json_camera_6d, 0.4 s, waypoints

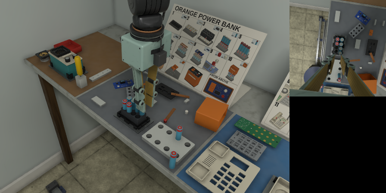R 1 18 811, -2 77 64, 69 -46 57, 26. Camera 643, 1 -77 -64
{"arm": {"position": [0.001, 0.018, 0.811], "rotation": [-0.726, -0.452, 0.518, 0.687, -0.457, 0.565], "gripper": 0.026}}

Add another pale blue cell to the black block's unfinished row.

{"arm": {"position": [0.117, 0.072, 0.764], "rotation": [-0.726, -0.446, 0.524, 0.688, -0.454, 0.566], "gripper": 0.026}}
